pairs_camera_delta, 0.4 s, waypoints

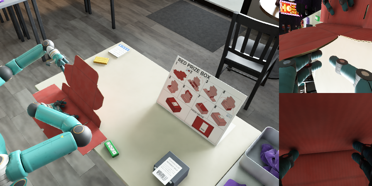R -391 97 1421, 46 7 89, -73 -54 42, 100, tips 0 -59 146, 12 58 147, -12 58 147. L -405 -112 1491, 64 74 -20, -32 49 81, 12, tips 0 15 145, 12 -14 146, -12 -14 146. Base. Camera 1913, 2 -70 -72

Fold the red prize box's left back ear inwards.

R: position x=+0 y=+9 z=+8 rotation rx=-0.4 ry=-1.2 rz=+1.1 grip=-15 thumb thumb_x=+0 thumb_y=+9 thumb_z=+1 index index_x=+0 index_y=-7 index_z=+1 middle middle_x=+0 middle_y=+0 middle_z=+0 | L: position x=-18 y=+41 z=+58 rotation rx=+13.6 ry=-3.0 rz=+8.0 grip=+1 thumb thumb_x=+0 thumb_y=+0 thumb_z=+0 index index_x=+0 index_y=+0 index_z=+1 middle middle_x=+0 middle_y=+0 middle_z=+0 | base forward=+0 left=+0 turn_left=+0.0
